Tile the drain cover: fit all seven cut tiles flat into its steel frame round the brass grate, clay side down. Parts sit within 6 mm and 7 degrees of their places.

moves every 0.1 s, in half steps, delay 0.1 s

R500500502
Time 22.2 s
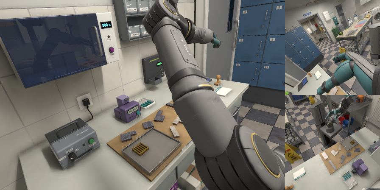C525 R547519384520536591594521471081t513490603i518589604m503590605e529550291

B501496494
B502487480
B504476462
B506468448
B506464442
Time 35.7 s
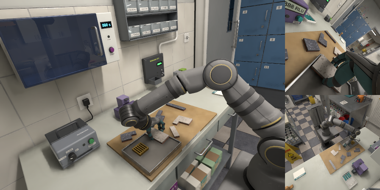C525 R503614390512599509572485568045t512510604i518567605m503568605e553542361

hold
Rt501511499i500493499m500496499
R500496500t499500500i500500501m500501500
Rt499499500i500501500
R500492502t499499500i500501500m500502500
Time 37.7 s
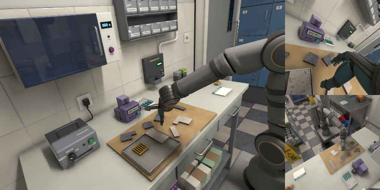C525 R513604403490599509503491600058t512504605i518574606m503575605e581524339

R551516471486480486500
R528510485490490492500
R512504494496496496500
hold
hold
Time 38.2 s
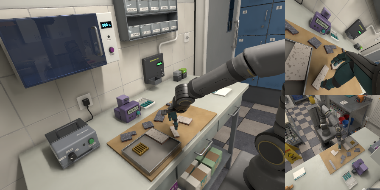C525 R524607397499600500487500599058t512504605i518574606m503575605e586523329

R500500502
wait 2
R500510502t500494500i500506500m500506500
R500520502t500488500i500512500m500512500
R502528502500498498500t501487499i500513499m500513500
R502528502
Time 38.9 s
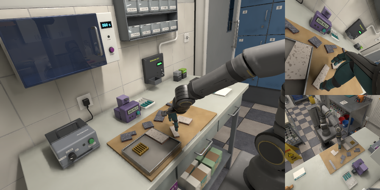C525 R524608397500600500487500599070t512498605i518581606m503581606e585523330

R500528502
R500528502t500499500
R500528502
R502526502
R500518502
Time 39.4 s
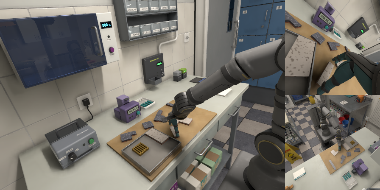C525 R524615397500600500486500599081t513489603i518587605m503589605e583523334

hold
hold
hold
Rt500504502i500497501m500498500
Rt500510501i500492500m500492499
Rt500512501i500489500m500488500
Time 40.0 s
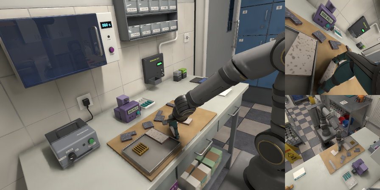C525 R524617397500600500486500599081t513492604i518585605m503588605e583524336

Rt500512500i500490499m500488500
Rt500505501i500500501m500501500
Rt500513502i500495502m500499500
Rt500521501i500488502m500495500
Rt500521501i499485501m500493500
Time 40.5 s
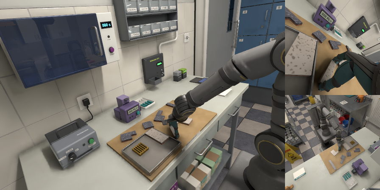C525 R524617397500600500486500599072t513498605i518582606m503583605e583524336

Rt501521500i499484501m500491500
hold
Rt501522500
Ri500486501
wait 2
R500482500
R498462502500500502500
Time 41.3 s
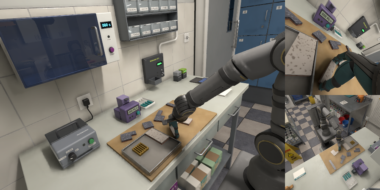C525 R524617397500600500486500599071t513498605i518581606m503582605e583524336

R486442506502498504500
R466434513506494508500
R429442522512488514500
R395458529517484520500
R373474528517480520500
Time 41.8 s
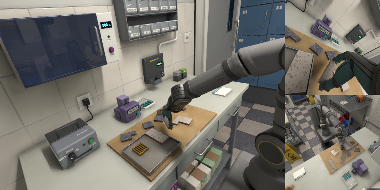C525 R515605400494600506481493598071t513498605i518581606m503582605e584523332

R366482516517478520500
R371488482514472518500e464518565
R382490445512466518500
R403494411506462512500
R427500388502462502500
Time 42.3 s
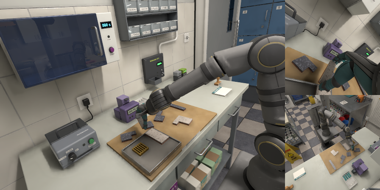C525 R486601397478597514463479590071t513498605i518581606m503582605e576526348

R462510373498462490500
R492516372493464480500
R507522388489470472500
R505528410489476466500
R498534442491482470500
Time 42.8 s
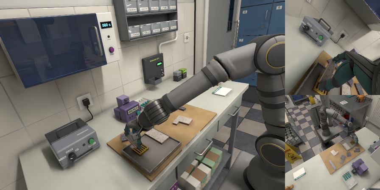C525 R480604369488599505437489577071t513498605i518581606m503582605e575526345

R497536470493490478500
R498526490
hold
hold
hold
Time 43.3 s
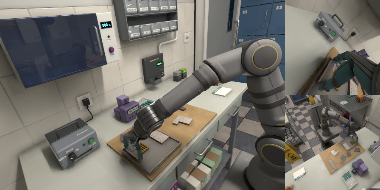C525 R479610363500600501432500573071t513498605i518581606m503582605e570529349

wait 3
R502506500500498498500
R502512498502498496500
R500516500
R500514502
R500514502
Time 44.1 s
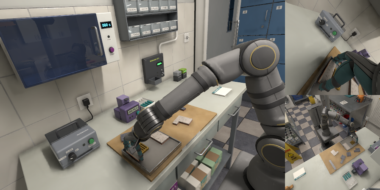C525 R479612362502600502431500573071t513498605i518581606m503582605e569529350

R502514500
hold
R500504500
hold
hold
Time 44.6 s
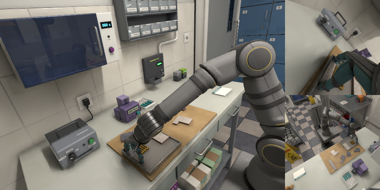C525 R479615362502600502431500573071t513498605i518581606m503582605e567530351

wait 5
Rt501511501i499493501m500496500
R502496502t499500500i500499500m500499500
Rt500499500i500501500m500501500
R500494502t500499500i500502500m500502500
R500484502t500499500i500502500m500503500
R500472502t500498500i500502500m500503500
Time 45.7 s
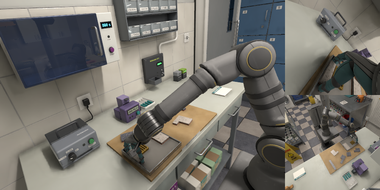C525 R479614362502600502431500573075t513495604i518583605m503583605e567530351

R498456508502496508500t500496500i500503500m500504500
R495448520504490516500
R481452549511478526500i500502500
R474466575513464532500e528492501
R483482601513448520500
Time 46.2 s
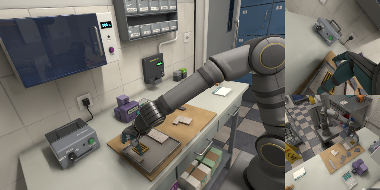C525 R478605366493600505427492568081t513492604i518587605m503587605e573527346

R501490614512438506500
R527494615518436501500
R549494611522436503500
R565496602528438505500e618588651
R567500598532440507500
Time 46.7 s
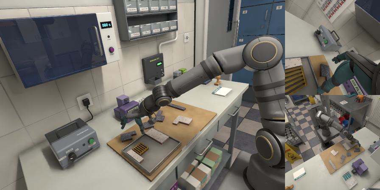C525 R479603390481598510406479526081t513491604i518586605m503588605e584532364

R561508592530444501500
R550518587524448493500
R538524571516458490500
R527524553510468492500
R515516528506482494500
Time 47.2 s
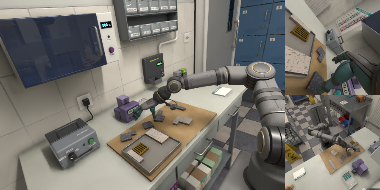C525 R492605411475595520404480480081t513491604i518586605m503588605e604561390

hold
hold
R500500500500500500500
hold
hold
hold
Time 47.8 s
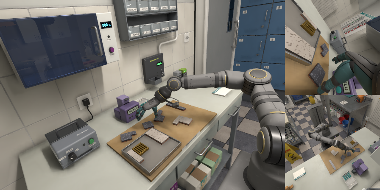C525 R494607415476595521406482472081t513491604i518586605m503588605e604566392

hold
hold
R498500498
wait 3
R500506502494500492500t500505501i500499500m501497500
R498514502486500482500t500507501i500494500m501491500
R496520504477500475500t500506500i500491499m500489500
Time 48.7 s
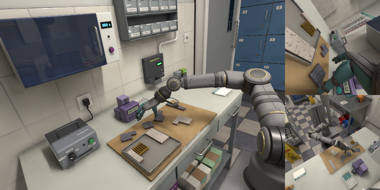C525 R494607414477595520406483472081t513493604i518585606m503587605e604565393

R494524504475500471500t500504500i500494499m500495500
R496526502477500473500t500504500i500499499m500496500
R496528502481500479500i500499500m500498500
R498530502490500486500t500509501i500495501m500496500
R500530502t500501500i500499500m500499500
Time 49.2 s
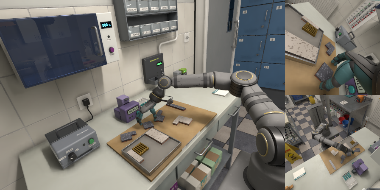C525 R494613414497600502404498473063t513501605i517576605m504577605e593567395

R500522500t500505500i500496500m500498500
Rt500498499i500502499m500501500
hold
Ri500503500
hold
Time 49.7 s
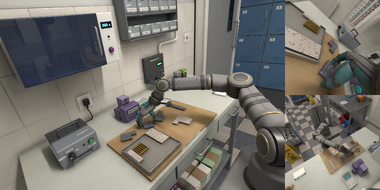C525 R494618414500600500404500473059t513504604i517575605m504575605e591569395

Rt500504500i500495500m500497500
Rt500510500i500489500m500491500
Rt500513500i500488500m500488500
Rt500512500i500489500m500488500
Rt500504500i500498500m500501500
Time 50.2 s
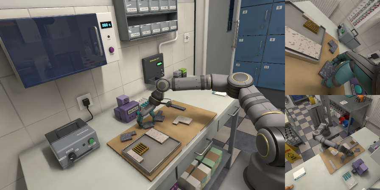C525 R494618414500600500404500473046t513509604i518568605m504568605e591569395

Rt501513499i500494499m500500499
Rt501521497i500490499m500497499
Rt501521497i500487498m500495499
Rt501522496i500485497m500492498
Rt502521496i499484497
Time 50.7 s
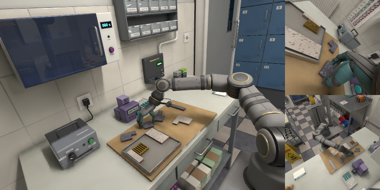C525 R494618414500600500404500473045t512511605i518568605m503569605e591569395

hold
Rm500493499
hold
hold
R502482500e500500500
R500462498e502492496
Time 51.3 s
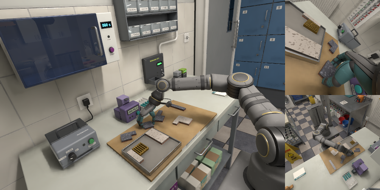C525 R494618414500600500404500473045t513510604i517567605m503568605e591569395

R498440488504498508500e512482494
R495430472510494516500e526474489
R492436438519486527500e548474487
R487454402525480535500e558478484
R485470376523474533500e548484487
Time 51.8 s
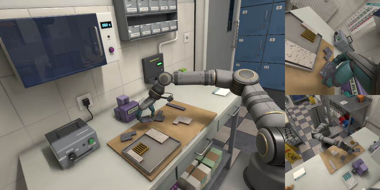C525 R493605409491599506405493469045t513510605i517567605m503568605e595565394

R482482364515470524500
R476490363504468510500
R472498365496466500500
R488506368490466490500
R512514374484468482500
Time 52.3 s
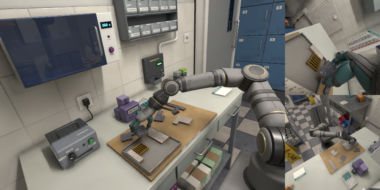C525 R487601379473595512417483447045t513510605i517567605m503568605e598561392

R535522393479474477500
R542528415477478477500e486526512
R534532445482484483500e490530512
R521532469488490488500e492526510
R510522488
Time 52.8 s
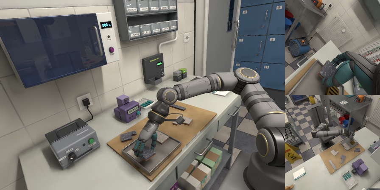C525 R493607355487599494427486433045t513510605i517567605m503568605e593564394

R504510496
hold
hold
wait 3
R500508502500498498500
R500516502
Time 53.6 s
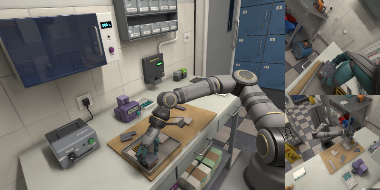C525 R494610353490599491428486432045t513510605i517567605m503568605e593566394

R500520502
R500518502
R500512500t500522496i500485498
hold
R500502500
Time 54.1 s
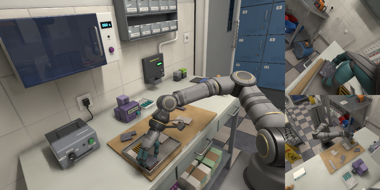C525 R494613353490599491428487432045t513510605i517567605m503568605e592567395

hold
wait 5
R500498500t501511499i500492499m500496499
R500496500t501500500i500499500m500499500
Rt500499500i500501500m500501500
R500494502t500499500i500502500m500502500
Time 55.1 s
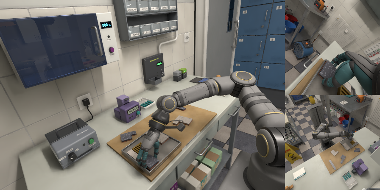C525 R494614353490599491428487432047t512508605i518568605m503568605e592567395

R500486502t500499500i500502500m500503500
R498476502t500498500i500503500m500503500
R492460506504502506500t500493500i500508500m500508500
R480450517508506512500t500491500i500509500m500509500
R457454539515516520500i500507500m500506500
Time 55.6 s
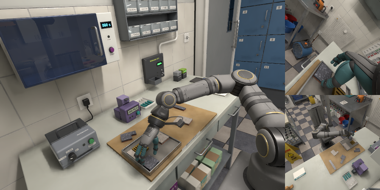C525 R493608354488599492428486432059t512504605i518575606m503575605e592565394

R438466564519526525500t501497500
R434480590517534526500e502476490
R443488608513540524500e502482492
R447496620506540516500
R449506619502538510500
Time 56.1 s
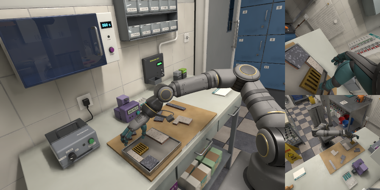C525 R480602373472595509417480449068t513499605i518580606m503579605e592560392

R453516611498534506500
R461522599498528504500
R472522577500522502500
R482522555500516502500
R491514530
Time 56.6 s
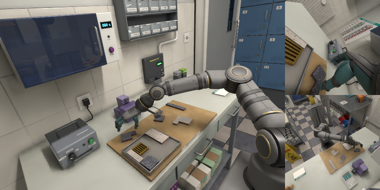C525 R471606395471595515408477469068t513499605i518580606m503579605e586560392

hold
hold
hold
R500506502496500490500t500497500i500503500m500504500
R498512502489500480500t500491499i500508499m500509500
R496520502483500468500i500508499m500509500
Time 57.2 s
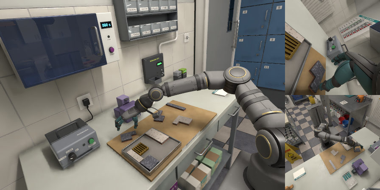C525 R470607398472595515407477472070t513498605i518581606m503580605e584561392

R496524504481500463500
R496526502483500466500
R496526502485500474500
R498528500492500484500
R500530500
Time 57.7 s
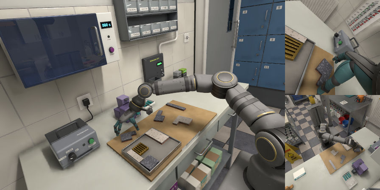C525 R470613398497600502404497473081t513490604i518589604m503589605e573565392

R502522500
hold
hold
hold
Rt500506501i500497501m500498500
R500498500t500512501i500492501m500492500
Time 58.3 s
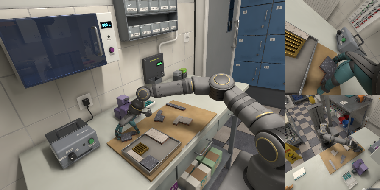C525 R470617398500600500404500473081t513490604i518588604m503589605e571566392

Rt500514501i500488501m500488500
Rt500505500i500489500m500488500
Rt500504501i500499501m501500500
Rt500514501i500496501m501500500
Rt500524501i499491502m500497500
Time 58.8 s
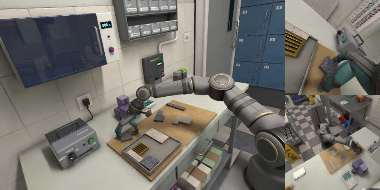C525 R470617398500600500404500473073t513496604i518582606m504582605e571566392

Rt501524500i499487501m500493500
Ri499485501m500491500
hold
hold
Rm500492500
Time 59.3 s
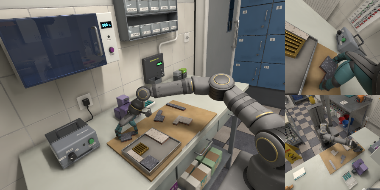C525 R470617398500600500404500473071t513499605i518582605m504583605e571566392

R500496500
R500480500e500500500
R502458500500502502500
R508440498502512508500
R518432492506524516500
R528444485511542524500
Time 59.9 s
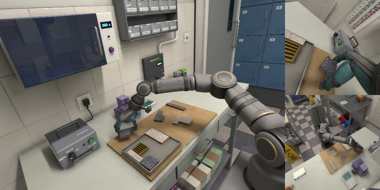C525 R470610398497600501403497478071t513499605i518582605m503583605e572564391

R535462479509554530500
R539480475503564526500
R539490475495568518500
R527492481488570508500e476394353
R516490490484572504500e460430367
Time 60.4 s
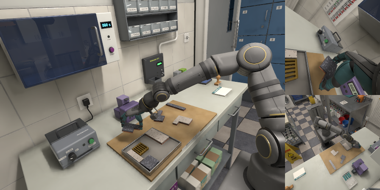C525 R478603393482598510405480524071t513499605i518582605m503583605e584537373

R504488496484572506500e457460397
R498488500488572512500e464480427
R494490500491572520500
R494492500493572526500
R504496496491570524500
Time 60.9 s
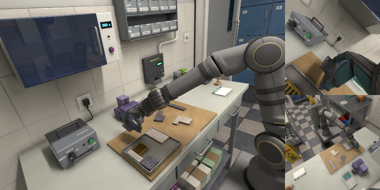C525 R478601392479597511436478573071t513499605i518582605m503583605e576527351

R520498487487570518500
R539500479482572510500
R553502471480572505500
R567504462480572499500
R579506456478572493500
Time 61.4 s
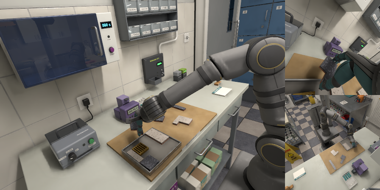C525 R485601388475596514489483598071t513499605i517582605m503583605e573527347

R589506450480570489500
R593508449480570487500
R589510452484572484500
R581512456488572482500
R563516466491566478500
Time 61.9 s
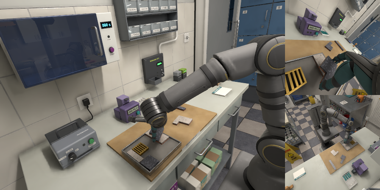C525 R506603376490599510544495590071t513499605i517582605m503583605e573526343

R543520475493556476500e457522543
R526528485495540480500
R516532492498524488500
R508524496498512494500
hold
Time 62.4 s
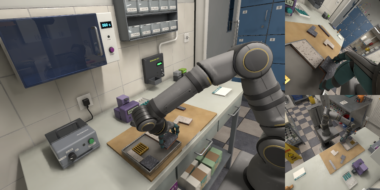C525 R515609371507599508571490569071t513499605i517582605m503583605e566530350

hold
hold
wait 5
R502498504
hold
hold
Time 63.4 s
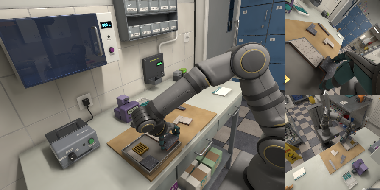C525 R515609371508599507572490568071t513499605i517582605m503583605e564531351

hold
R500506502498500498500
R500512504t501522500i501485502m499492501
R500514504498500498500
R500514504
R500514502
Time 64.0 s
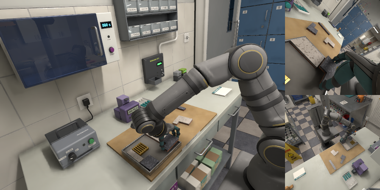C525 R515611372509599506572490568071t513499605i518582606m503583606e564532352

R502514502
hold
R504504502
hold
hold
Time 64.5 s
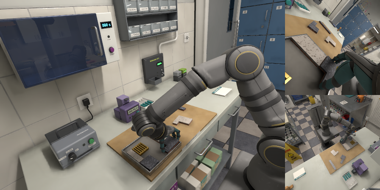C525 R515614372509599506572490569071t513499605i518582606m503583606e563532353

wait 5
Rt500511501i500492501m500496500
R502496502t500501500i500499500m500499500
Rt500499500i500501500m500501500
R502494502t500499500i500502500m500502500
R500484500t500499500m500503500
R500472502500500502500t500498500i500503500m500503500
